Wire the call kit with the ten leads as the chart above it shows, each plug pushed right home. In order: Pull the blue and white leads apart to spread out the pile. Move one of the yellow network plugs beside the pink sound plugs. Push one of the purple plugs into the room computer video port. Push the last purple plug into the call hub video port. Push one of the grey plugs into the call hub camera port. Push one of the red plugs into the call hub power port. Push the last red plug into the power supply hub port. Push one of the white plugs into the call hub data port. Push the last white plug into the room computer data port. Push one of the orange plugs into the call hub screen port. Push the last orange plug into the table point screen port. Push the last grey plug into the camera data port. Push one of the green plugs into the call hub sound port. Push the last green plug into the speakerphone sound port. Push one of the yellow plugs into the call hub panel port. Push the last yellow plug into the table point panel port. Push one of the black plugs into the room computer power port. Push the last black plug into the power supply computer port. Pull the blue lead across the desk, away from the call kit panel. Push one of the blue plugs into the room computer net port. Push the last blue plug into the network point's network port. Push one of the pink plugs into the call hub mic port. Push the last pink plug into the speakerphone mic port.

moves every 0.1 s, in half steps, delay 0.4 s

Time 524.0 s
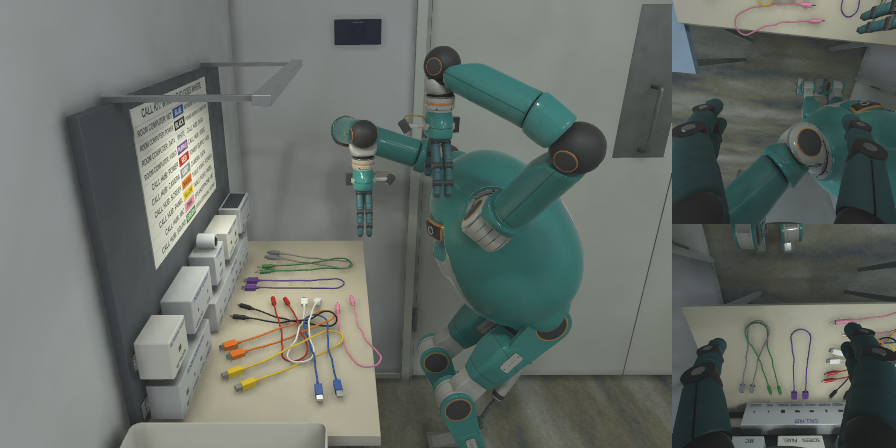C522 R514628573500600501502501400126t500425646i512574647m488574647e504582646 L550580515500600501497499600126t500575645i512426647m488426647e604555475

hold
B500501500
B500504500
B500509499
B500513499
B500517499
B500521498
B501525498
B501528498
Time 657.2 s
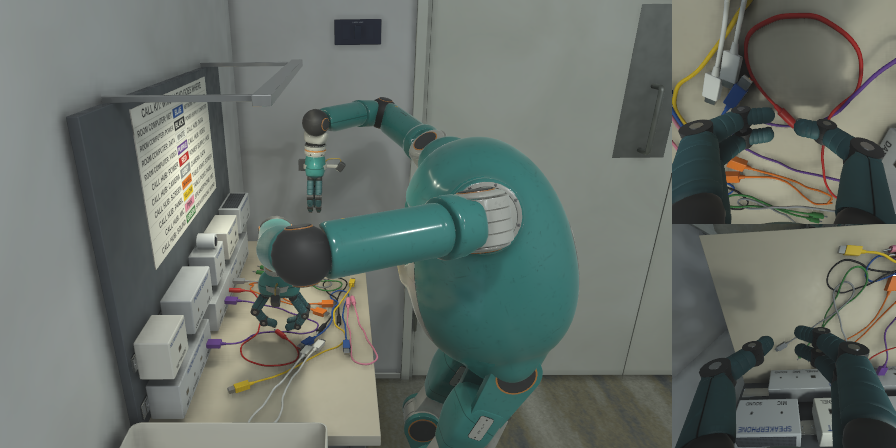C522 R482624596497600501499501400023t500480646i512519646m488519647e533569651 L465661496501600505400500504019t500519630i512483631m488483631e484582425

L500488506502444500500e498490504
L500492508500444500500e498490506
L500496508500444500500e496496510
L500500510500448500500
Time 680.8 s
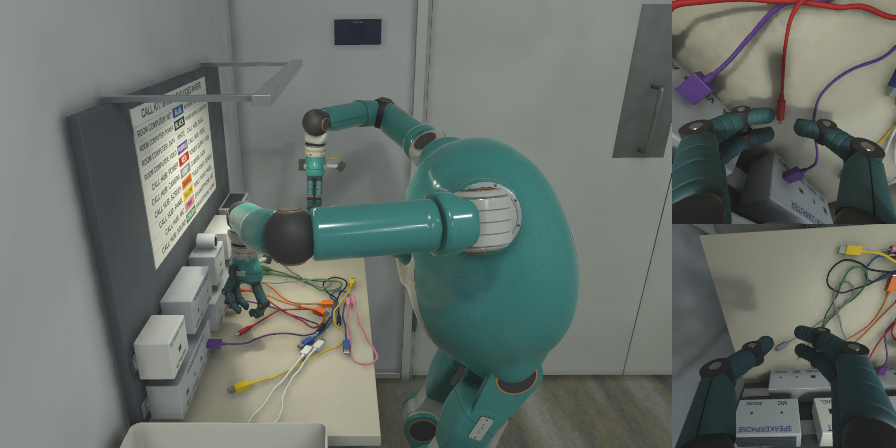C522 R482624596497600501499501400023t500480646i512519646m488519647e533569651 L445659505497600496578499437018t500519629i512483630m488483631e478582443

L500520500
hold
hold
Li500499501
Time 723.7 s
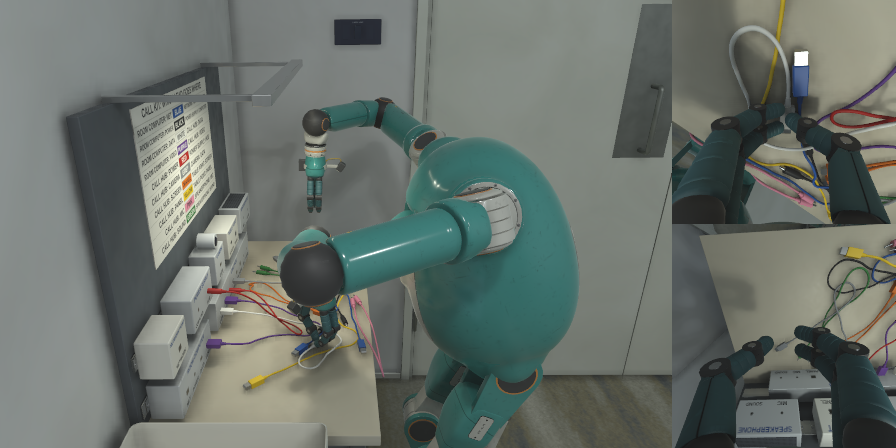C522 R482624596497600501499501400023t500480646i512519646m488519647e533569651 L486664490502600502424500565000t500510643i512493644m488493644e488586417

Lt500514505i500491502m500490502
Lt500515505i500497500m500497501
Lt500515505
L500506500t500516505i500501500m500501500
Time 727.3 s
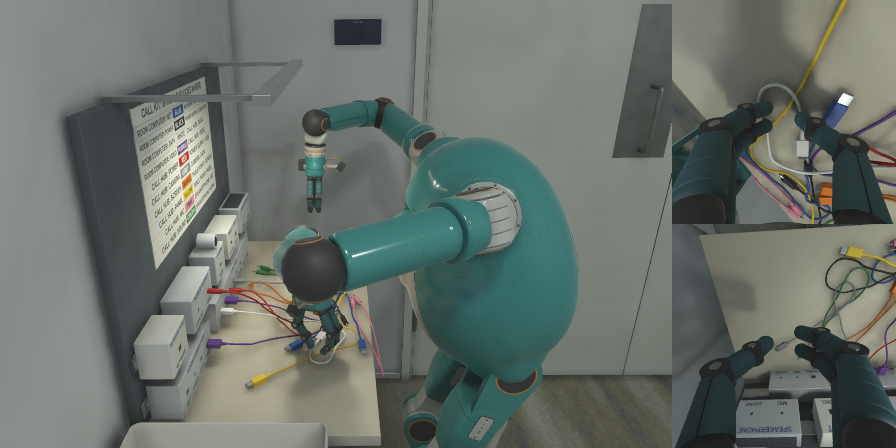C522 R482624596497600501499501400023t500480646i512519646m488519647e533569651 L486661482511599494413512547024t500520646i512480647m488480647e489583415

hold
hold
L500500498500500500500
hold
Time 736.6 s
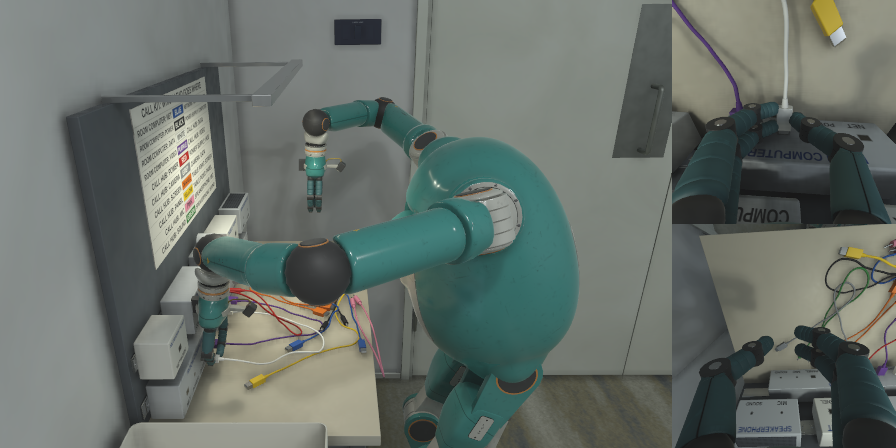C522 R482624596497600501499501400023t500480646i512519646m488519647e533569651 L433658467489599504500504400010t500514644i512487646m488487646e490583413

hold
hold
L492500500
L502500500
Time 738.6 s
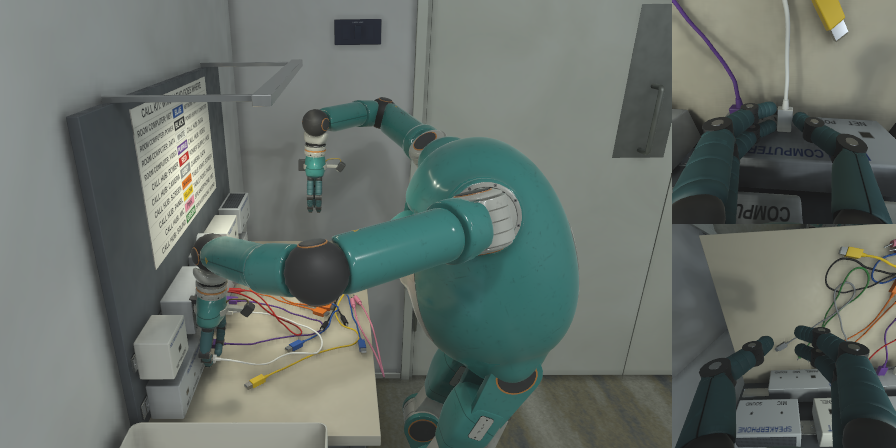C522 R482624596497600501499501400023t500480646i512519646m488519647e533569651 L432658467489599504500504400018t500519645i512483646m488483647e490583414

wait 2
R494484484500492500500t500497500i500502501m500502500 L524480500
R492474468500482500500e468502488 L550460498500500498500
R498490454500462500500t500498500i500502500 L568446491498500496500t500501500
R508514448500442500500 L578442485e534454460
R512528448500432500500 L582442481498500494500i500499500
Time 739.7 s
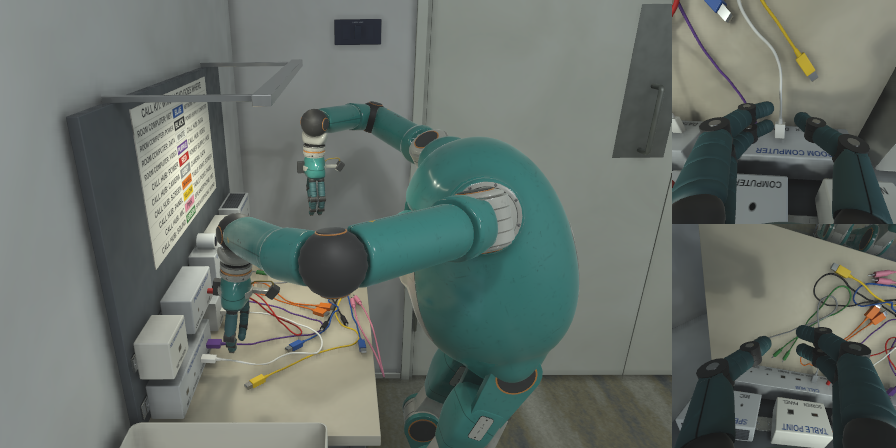C522 R481624585497600500532501405027t500477646i512521646m488521647e525572648 L448646465490599502500502400022t500520645i512481646m488481647e496576406

R508528448500432500500 L580446479
R506528448500432500500e456526466 L570452481498500494500
R506528446500432500500 L556462484
R506528446500432500500 L530478492500500496500
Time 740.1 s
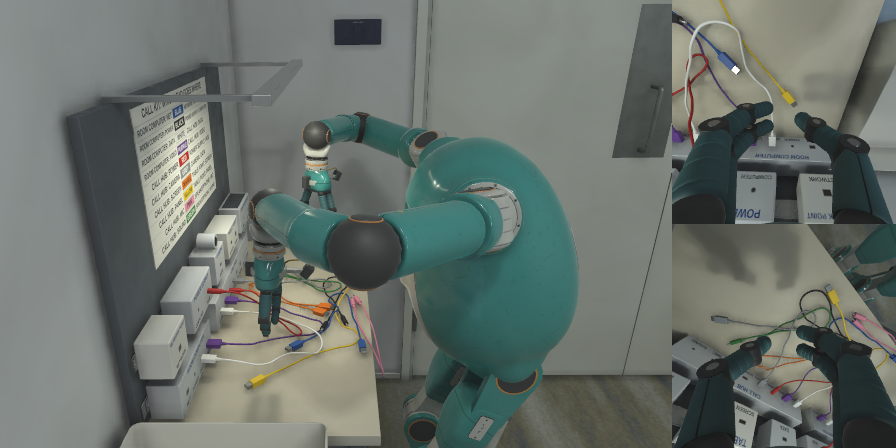C522 R483629574498600498575500434027t500477646i512522646m488521647e515579643 L466634460494600501500501400023t500520645i512480646m488481647e506568397

R506528446500432500500 L510492498
R504528446500432500500
R506528446500430500500
R508528446500430500500
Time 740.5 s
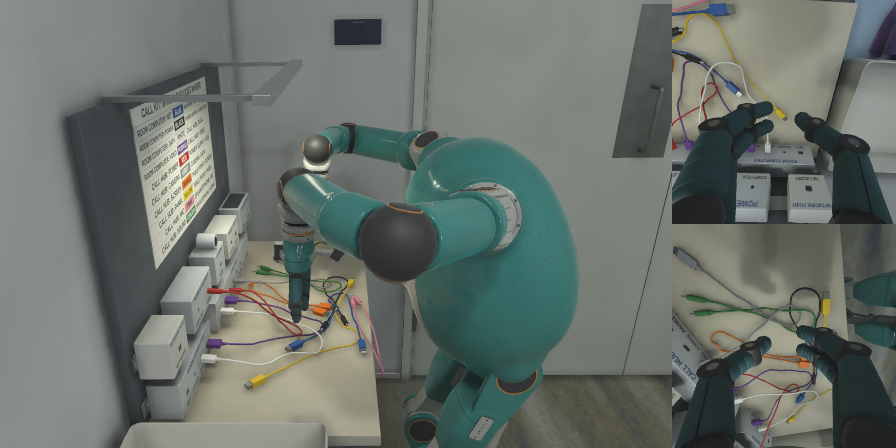C522 R485635562500600498598500479027t500477646i512522646m488521647e506585636 L480624457496600500500500400023t500520645i512480646m488481647e515562391

R506528448498432500500
R506528448498432500500
R506528446500432500500
R506528446500432502500
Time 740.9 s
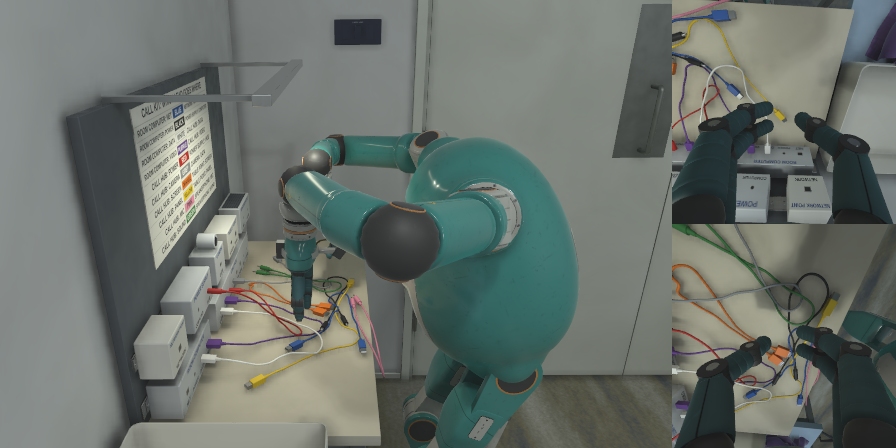C522 R486642551501600498595499530027t500477646i512522646m488521647e497592626 L480624457497600500500500400023t500520645i512480646m488481647e516561391

R506530448500432500500
R504538460500432500500
R504542472498438500500
R502528486498462500500 L500500500
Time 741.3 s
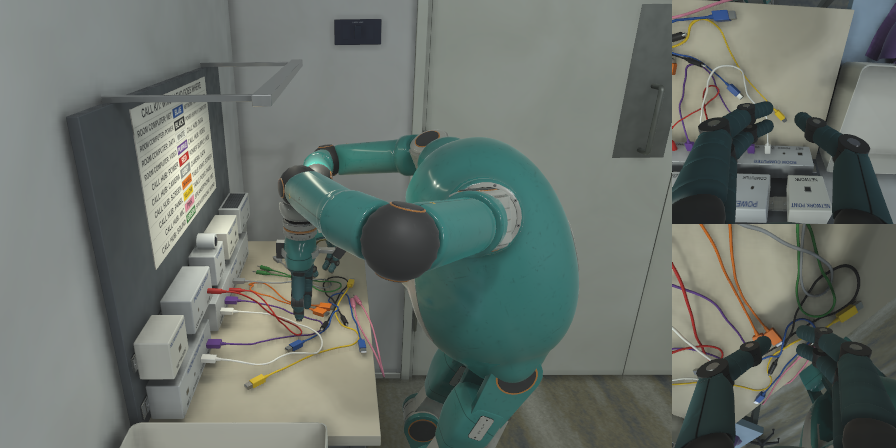C522 R487648539503600499568499573027t500477646i512522646m488521647e490597615 L480624457497600500500500400023t500520645i512480646m488481647e516561391

R500510496
hold
hold
R500500500
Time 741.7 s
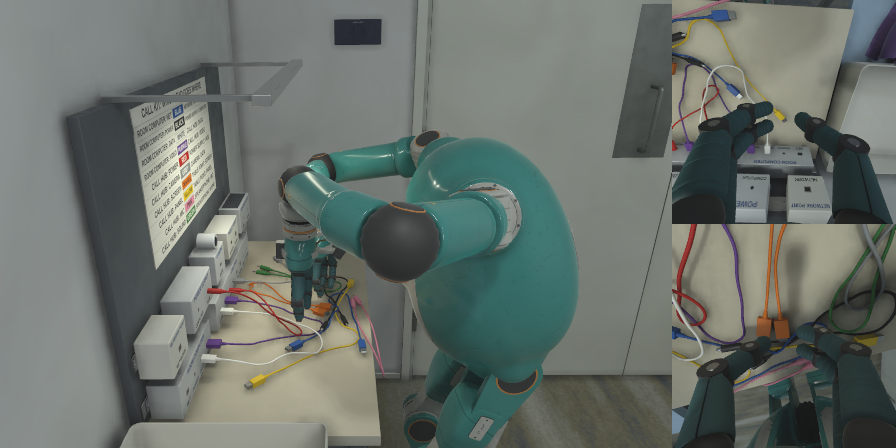C522 R488656531504600500528499596027t500477646i512522646m488521647e487601606 L480624457497600500500500400023t500520645i512480646m488481647e516561391

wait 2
R488508508510498500500
R476518514520498500500
R474526514522498500500
R480532510518498500500e490488476
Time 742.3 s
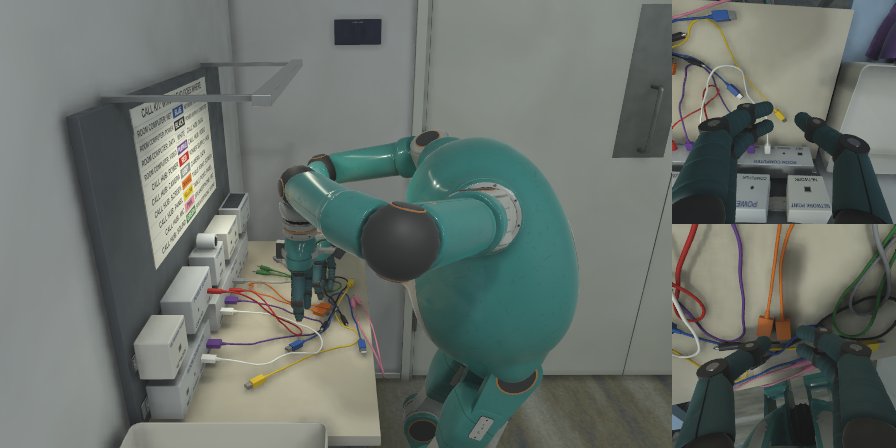C522 R488656531504600500526499596027t500477646i512522646m488521647e487602606 L480624457497600500500500400023t500520645i512480646m488481647e516561391

R488532506e492480484
R496528504e496490494
R500516512500500500500e502502508
R498506520e506500518
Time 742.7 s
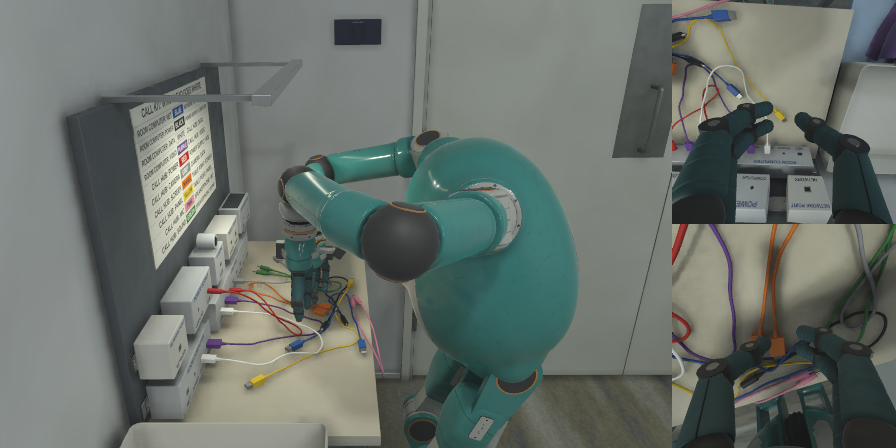C522 R484660534504599512525487596027t500477646i512522646m488521647e485601602 L480624457497600500500500400023t500520645i512480646m488481647e516561391

R492502524
R488502524
R486502522
R484500522
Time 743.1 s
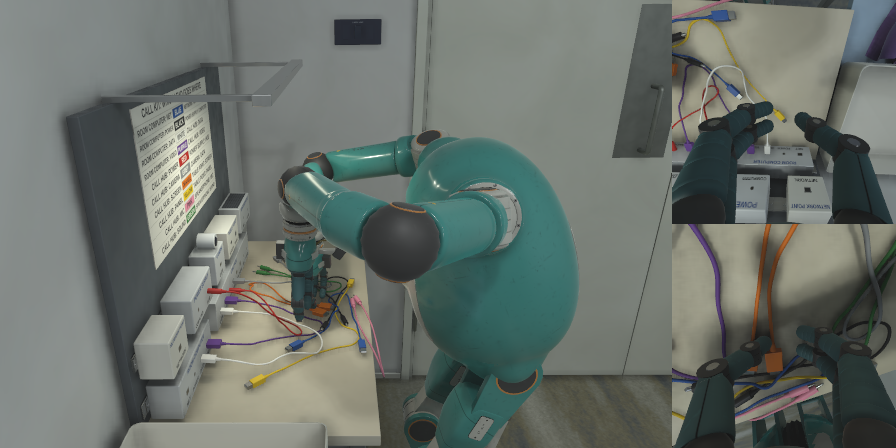C522 R483665536504599515525484596027t500477645i512522646m488521647e484599601 L480624457498600500500500400023t500520645i512480646m488481647e516562391

R482500522
R482498518500502500500
R488484512496508500500
R498468500492516502500
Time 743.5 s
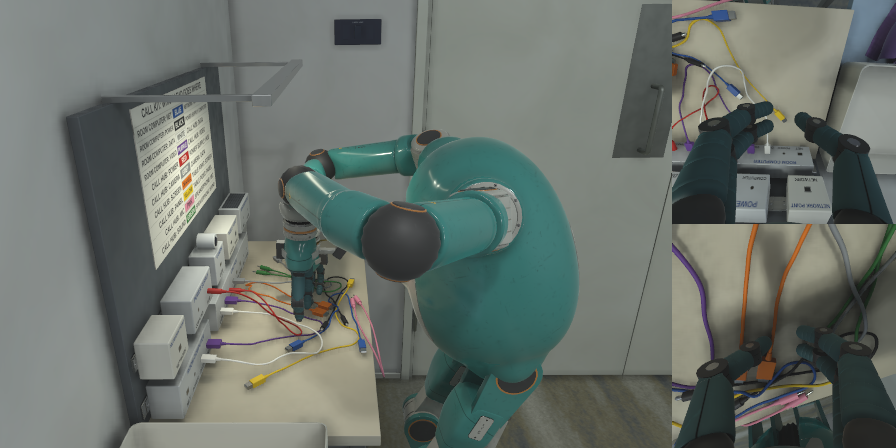C522 R480665541504599515524485596027t500477645i512522646m488521647e486598605 L480624457497600500500500400023t500520645i512480646m488481647e516561391

R514468484488522502500
R526476470486524502500
R530484464484524502500
R530490466486522502500
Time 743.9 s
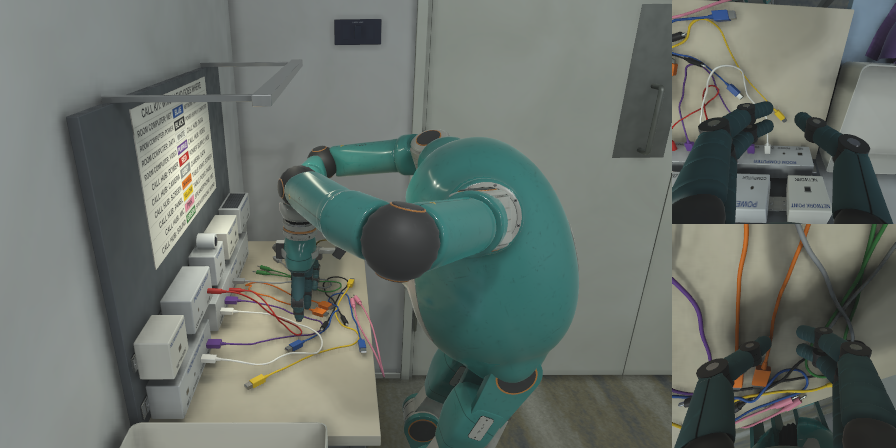C522 R478663544504599513528487595027t500477646i512522646m488521647e487597609 L480624457497600500500500400023t500520645i512480646m488481647e516561391

R518496478
R506498492498504500500
hold
hold
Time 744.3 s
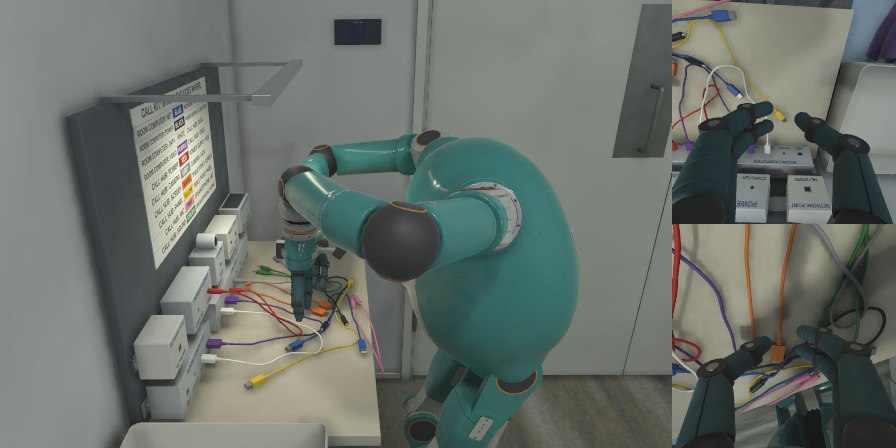C522 R483658538503600501545497589027t500477646i512522646m488521647e488596611 L480624457497600500500500400023t500520645i512480646m488481647e516561391

hold
R500500504512502494500
R500500510522506488500
R498500510526506484500
R498498510528506484500
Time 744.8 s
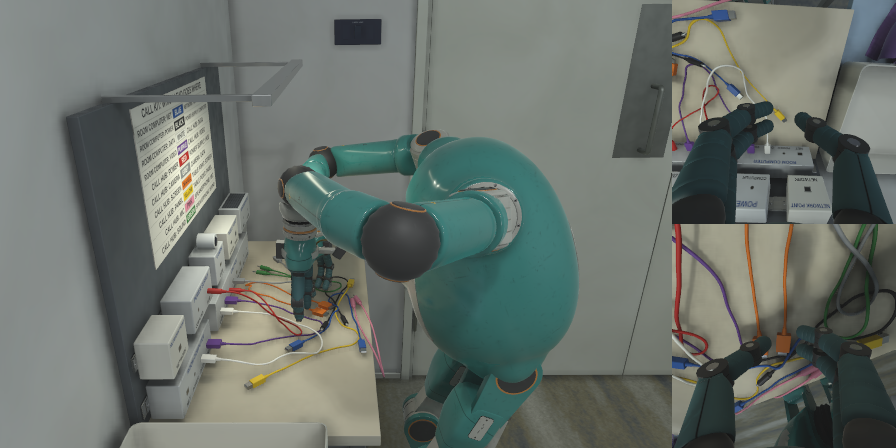C522 R484657536503600499548499588027t500477646i512522646m488521647e488597610 L480624457497600500500500400023t500520645i512480646m488481647e516561391

R500498512528506484500
R500500512528506486500e484482458
R498504512528506486500e484472456
R498506508528508484500e484472452
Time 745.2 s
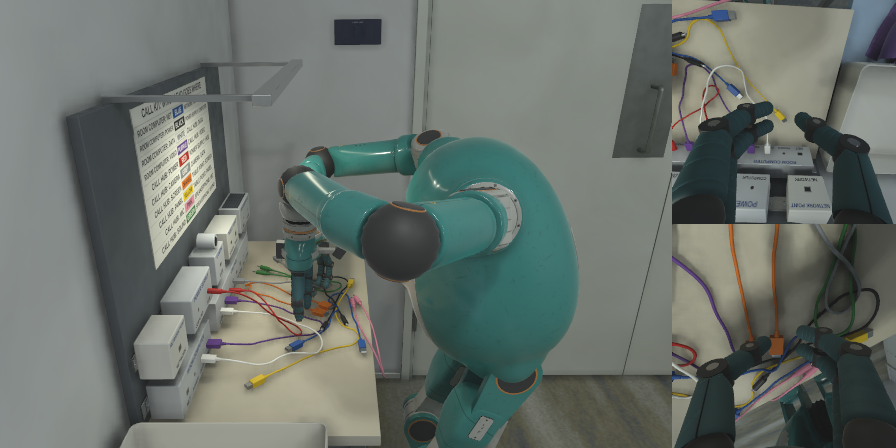C522 R484657538511599512550485585027t500477646i512522646m488521647e485596605 L480624457497600500500500400023t500520645i512480646m488481647e516561391

R498512504526508484500e486478448
R498516502524506486500e490484446
R498522500518504492500e494490456
R498528500508502496500e498502474
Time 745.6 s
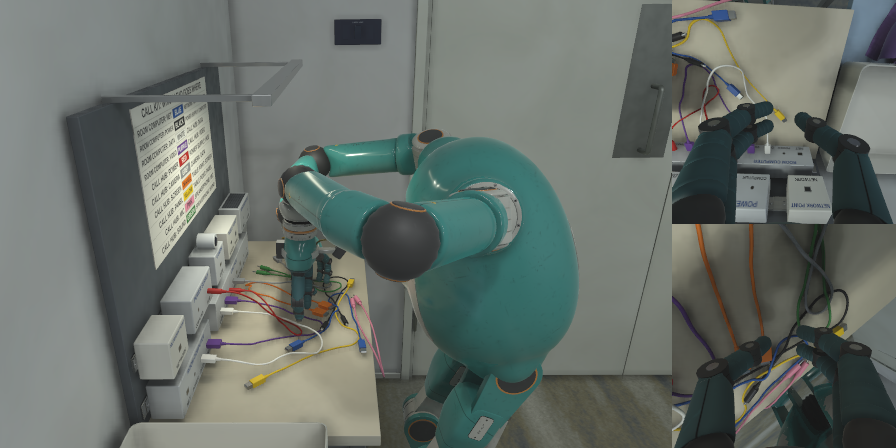C522 R484657541523592531551462577027t500477646i512522646m488521647e482593595 L480624457497600500500500400023t500520645i512480646m488481647e516561391

R494522508
R486508514500500500500
R480502518
R478502518
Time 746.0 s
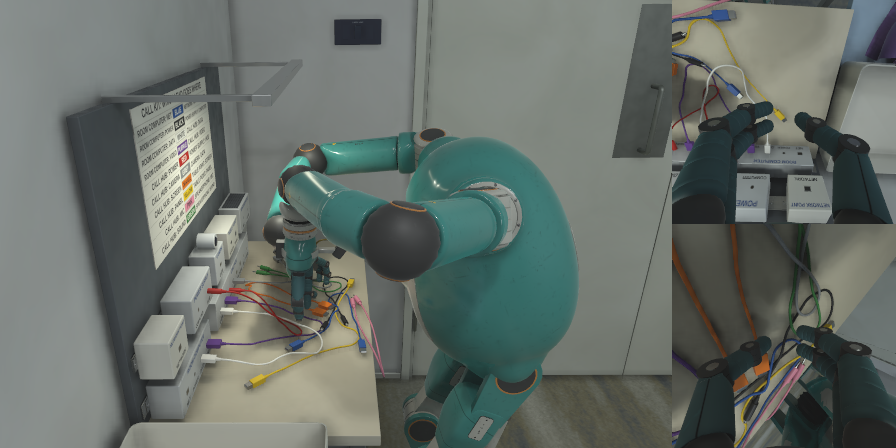C522 R484660542533583545550444566027t500477646i512522646m488521647e479589585 L480624457497600500500500400023t500520645i512480646m488481647e516561391

R478502520t500497501
R480502520
R480502518
R480500516t500496501
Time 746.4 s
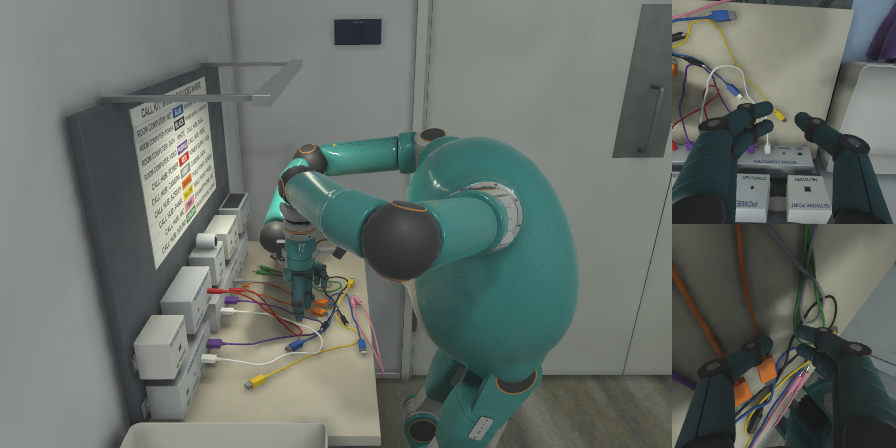C522 R482663544534582546549443566026t500479645i512522646m488521647e479590585 L480624457497600500500500400023t500520645i512480646m488481647e516561391

R488486512
R496472504498500502500t500496501
R502470498488500510500t500498500
R504478494478500516500t500501500
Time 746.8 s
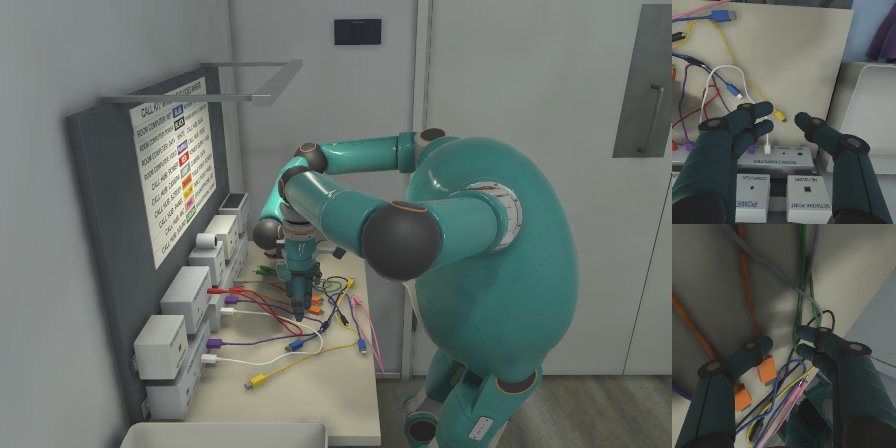C522 R477663547534582545549443566026t500479645i512522646m488521647e480589587 L480624457497600500500500400023t500520645i512480646m488481647e516561391

R506488490474500516500
R510496484474500516500e510486542
R510500482474500518500
R510498482474502518500
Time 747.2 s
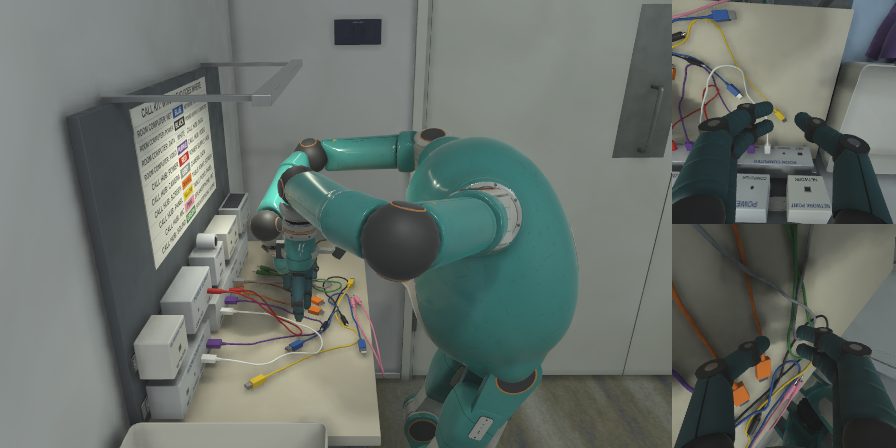C522 R476659548532585542551447568029t500475646i512522646m488521647e480586591 L480624457497600500500500400023t500520645i512480646m488481647e516561391

R510500484474502516500
R510502484474500516500
R508502484472500516500
R508500484474500516500
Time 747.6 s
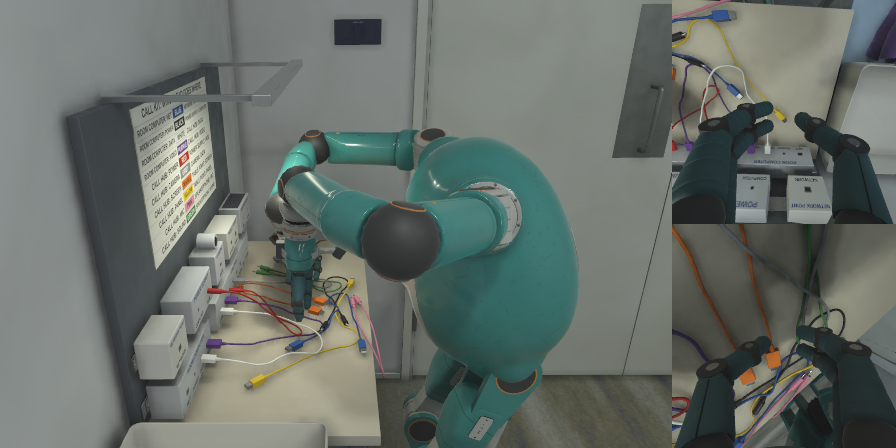C522 R478657545520595525557468576028t500477646i512522646m488521647e482583601 L480624457498600500500500400023t500520645i512480646m488481647e516561391

R506500490484500510500
hold
hold
hold
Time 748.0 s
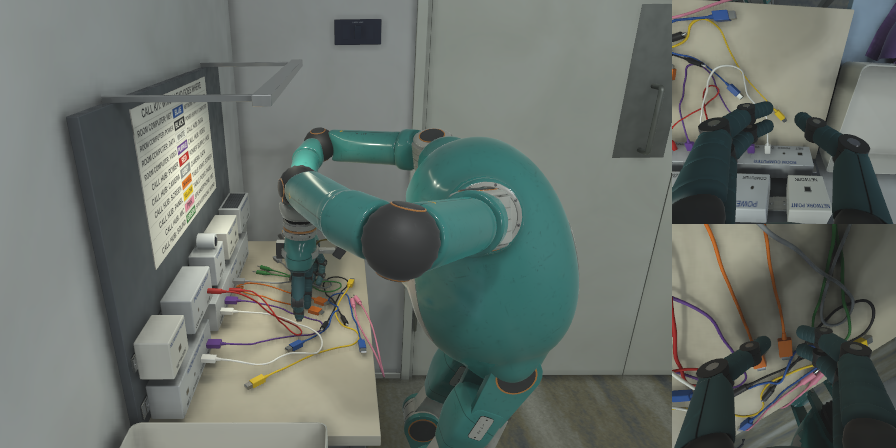C522 R479658541507600506560491580028t500477646i512522646m488521647e486584610 L480624457497600500500500400023t500520645i512480646m488481647e516561391

hold
R502480494
R504462482500496500500
R506470458500488500500
R510490442500482500500
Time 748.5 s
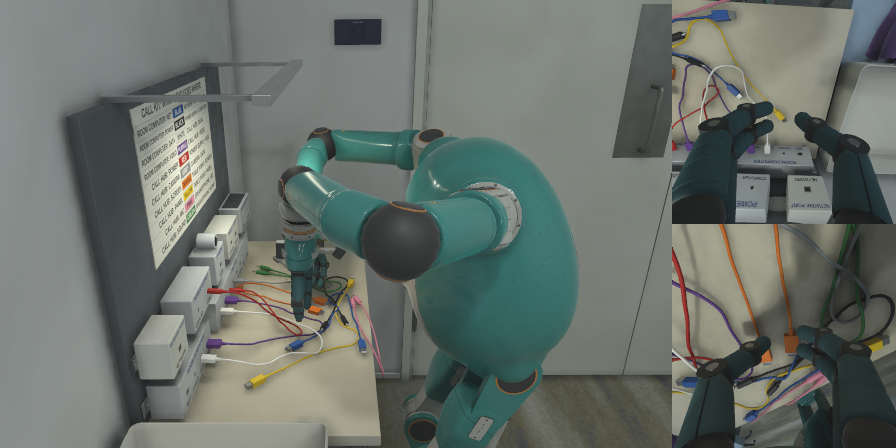C522 R480658539503600499560499580028t500477646i512522646m488521647e487584613 L480624457497600500500500400023t500520645i512480646m488481647e516561391

R508514450500480500500
R504526468500482500500
R502522486
hold
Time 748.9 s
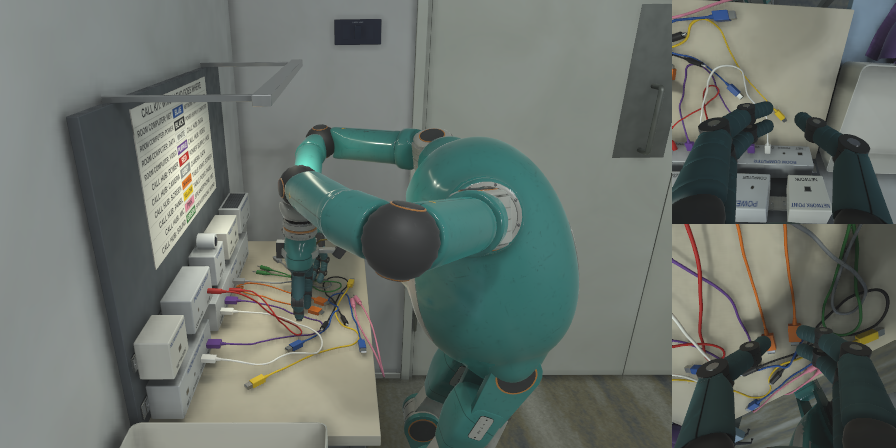C522 R481652535503600499557499582028t500477646i512522646m488521647e486582609 L480624457497600500500500400023t500520645i512480646m488481647e516561391

hold
R500500500
hold
hold
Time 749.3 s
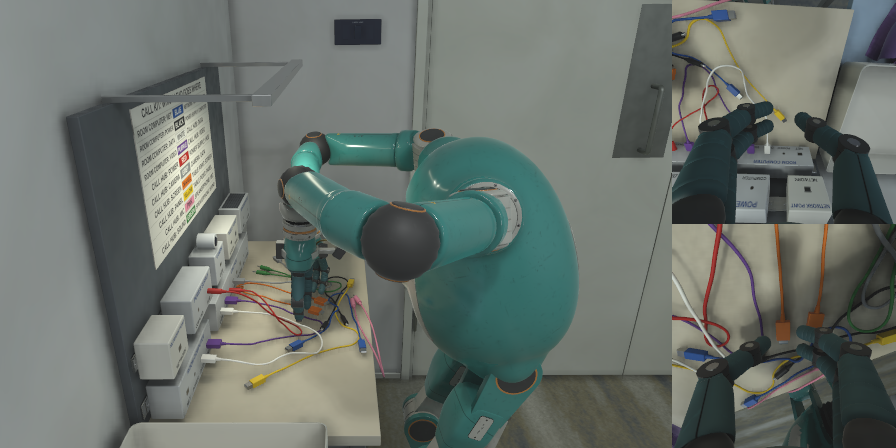C522 R482656527503600499547499588028t500477646i512522646m488521647e483585601 L480624457498600500500500400023t500520645i512480646m488481647e516561391

R502522498500502500500e498506496
R502544496500506500500
R502550496
R500540500
R500522500
R500508500
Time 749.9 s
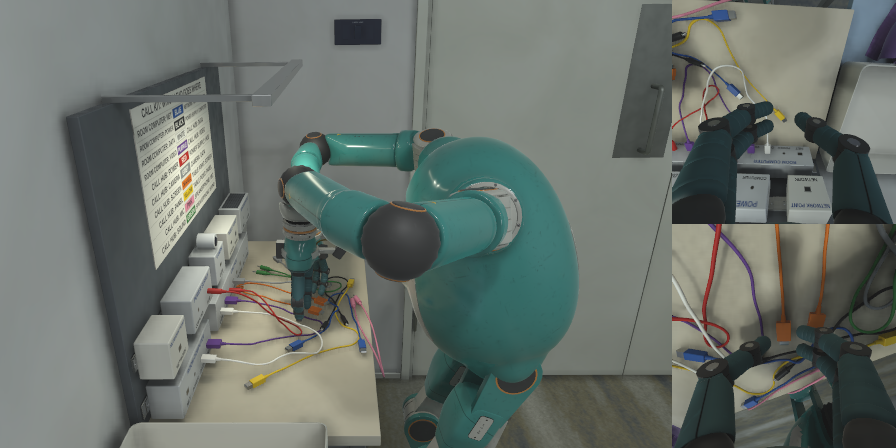C522 R482658527503600499547499588028t500477646i512522646m488521647e482585601 L480624457497600500500500400023t500520645i512480646m488481647e516561391

hold
hold
hold
Rt500505500i500496501m500495500
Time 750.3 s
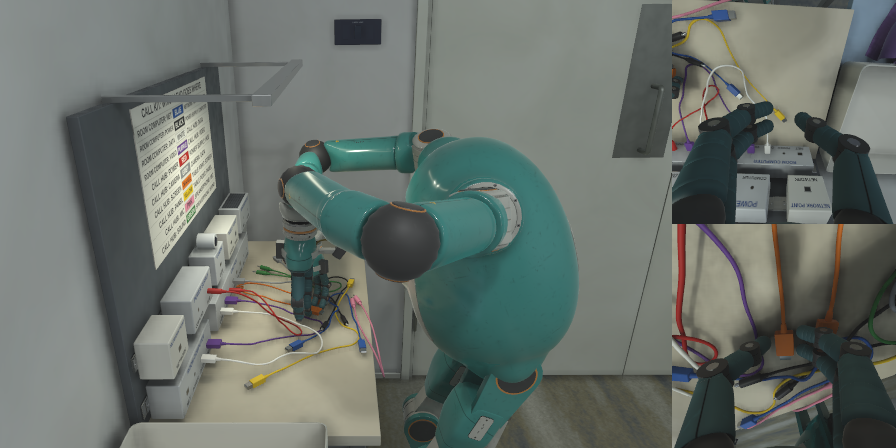C522 R482666527503600499549499587028t500477646i512522646m488521647e482590600 L480624457497600500500500400023t500520645i512480646m488481647e516561391

hold
Rt500506500i500495500m500495500
Rt500506500i500494500m500495500
Rt500501500m500499500
Rt500507497i500496498m500494498
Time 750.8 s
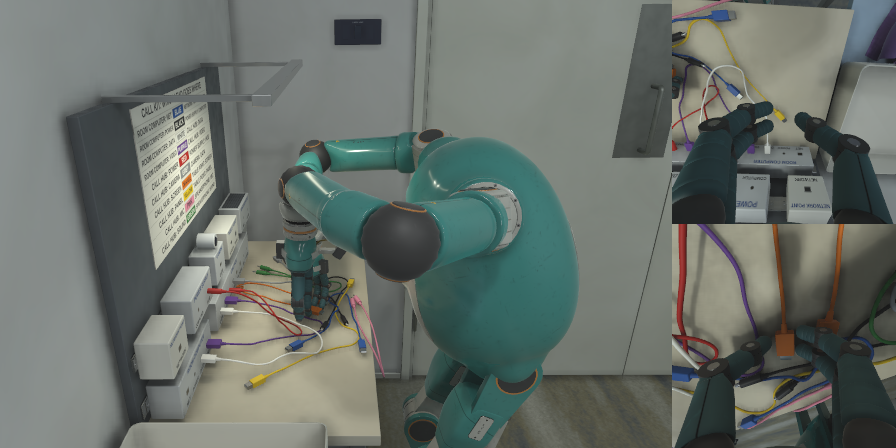C522 R482666527503600499549499587024t500479646i512521647m488519647e482590600 L480624457497600500500500400023t500520645i512480646m488481647e516561391

Rt500520490i500485494m500484493
Rt500532482i500476489m500475488
Rt500534479i500473487m500472486
Rt500533480
hold
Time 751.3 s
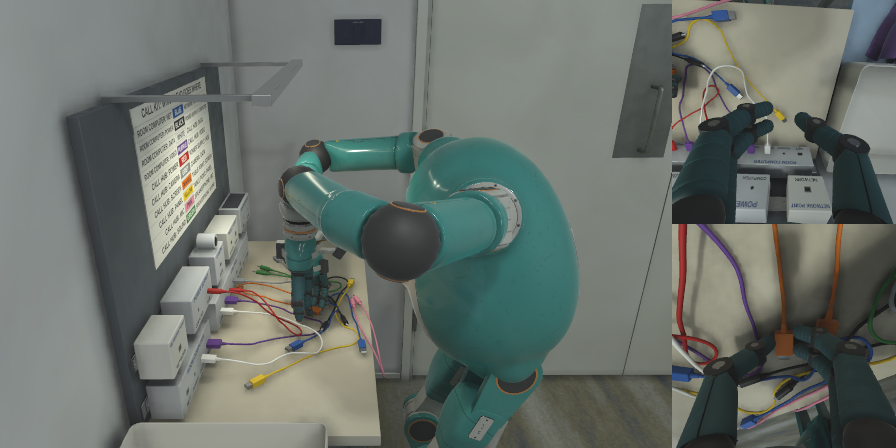C522 R482666527503600499549499587018t500482646i512518647m488517647e482590600 L480624457497600500500500400023t500520645i512480646m488481647e516561391

Rt500532481
hold
R500488500500510500500
R500464500500524500500
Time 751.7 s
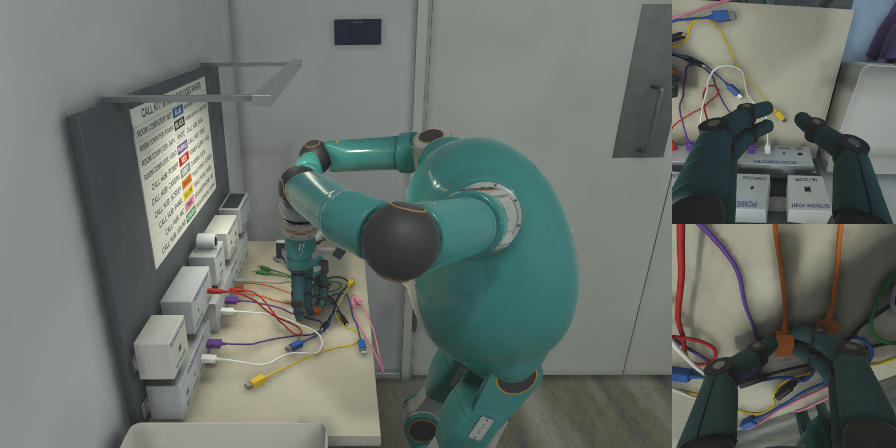C522 R482666527503600499549499587014t500485644i512517646m488516646e482590600 L480624457497600500500500400023t500520645i512480646m488481647e516561391

R498446502500540500500
R496444506500556498500
R486454512498566498500
R476468522498568498500
R466482530500568498500
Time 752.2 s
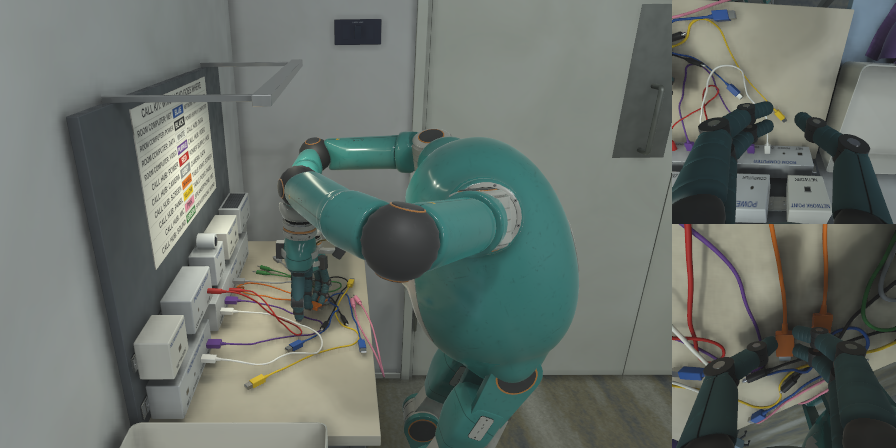C522 R482661527503600499559499581014t500485644i512517646m488516646e482589600 L480624457497600500500500400023t500520645i512480646m488481647e516561391

R462492534500568498500e514488532
R462498536500568498500e514490532
R462500536498568498500
R462502536498568498500
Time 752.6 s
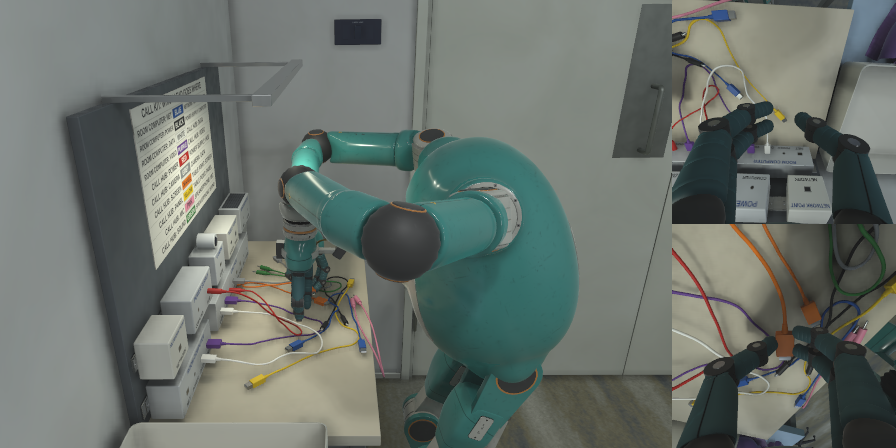C522 R478652530502600497590499544014t500485644i512517646m488516646e484584605 L480624457497600500500500400023t500520645i512480646m488481647e516561391

R460498534498568500500
R460500534500568500500
R462502536500568500500
R464500538498570500500
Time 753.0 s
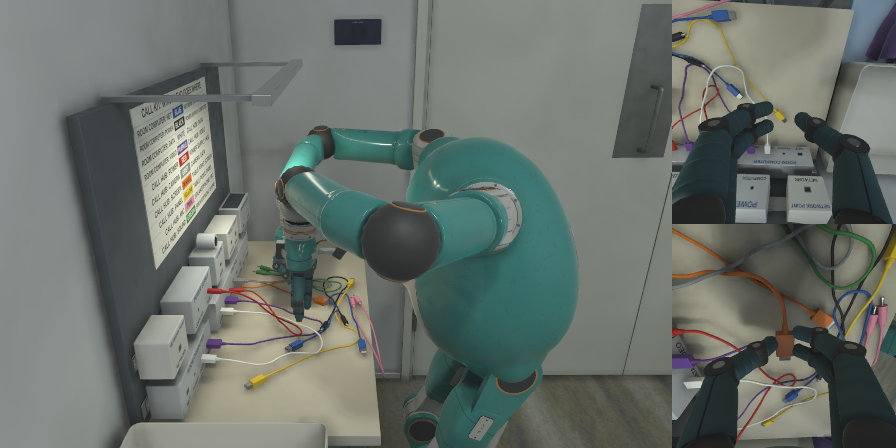C522 R470652538502600495600498494014t500485644i512517646m488516646e487583612 L480624457498600500500500400023t500520645i512480646m488481647e516561391

R464500538498570502500e514492522
R464500538500568502500
R462500538500568500500
R462500536498568500500
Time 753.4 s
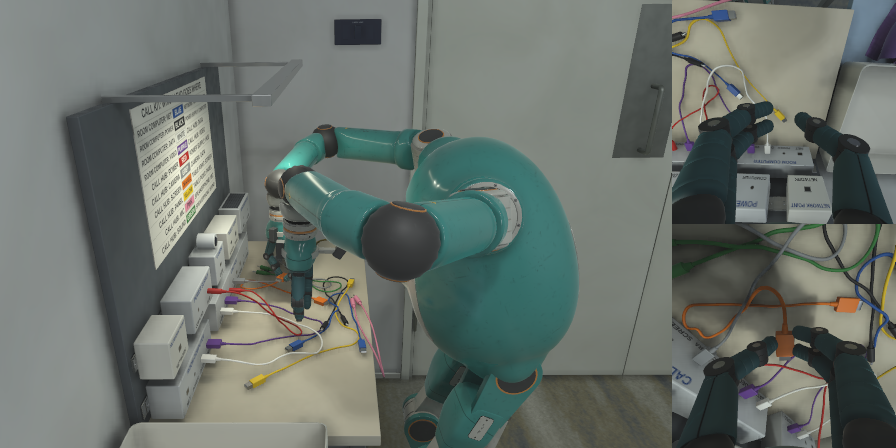C522 R462652546499600494584498446014t500485644i512517646m488516646e490583617 L480624457497600500500500400023t500520645i512480646m488481647e516561391

R462500534498568502500
R456502536498562502500
R448508538500550502500
R446518534500532502500
